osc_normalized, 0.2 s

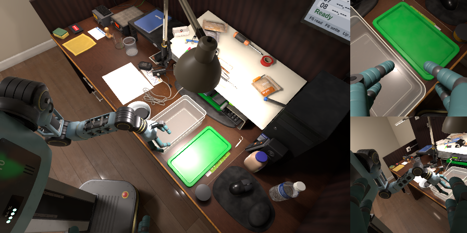R 381 -63 473, -28 94 -19, 91 20 -38, 112, tips 19 -66 131, 19 66 131, -19 66 131, -19 -66 131. L 439 280 151, 61 2 -79, 4 -100 0, 40, tips 19 29 131, 19 -28 131, -19 -51 131, -19 49 131. Camera 507 -47 900, -4 51 -86, 100 6 -1

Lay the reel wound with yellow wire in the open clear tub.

[0.000, -0.003, 0.000, 0.000, 0.000, 0.000, -1.00, 0.000, 0.000, 0.000, 0.000, 0.000, 0.000, 0.000, 0.000, 0.000, 0.000, 0.000, 0.000, 0.177, -0.241, -0.034, 0.000, -0.015, -0.039, 0.28, 0.000, 0.000, 0.000, 0.000, 0.000, 0.000, 0.000, 0.000, 0.000, 0.000, 0.000, 0.000]
